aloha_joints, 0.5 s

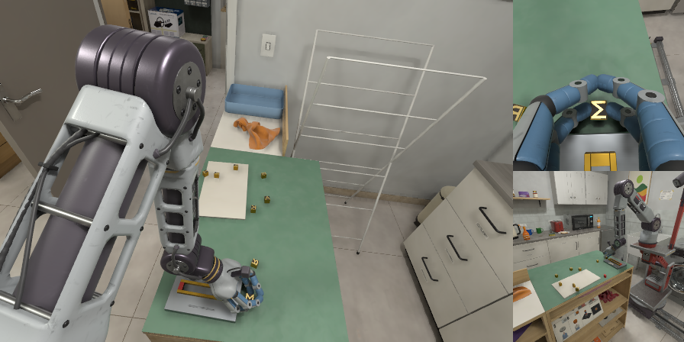R joints 11 48 139 75 -46 100, 551 -242 44, -3 -70 -71, -100 5 -1, 0, tips 18 -6 145, 18 5 145, -18 15 146, -18 -15 146. Torso joints 505. Base. Camera 298 -204 730, 74 0 -68, 9 -99 10
[0.196, 0.833, 2.429, 1.302, -0.805, 1.749, 0.00, 0.018, -0.006, 0.145, 0.018, 0.005, 0.145, -0.018, 0.015, 0.146, -0.018, -0.015, 0.146, 0.505, 0.000, 0.000, 0.000]

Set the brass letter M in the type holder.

[0.033, 0.678, 2.492, 1.525, -0.781, 1.662, 0.00, 0.018, 0.005, 0.140, 0.018, -0.011, 0.136, -0.018, -0.004, 0.138, -0.018, 0.005, 0.138, 0.505, 0.000, 0.000, 0.000]
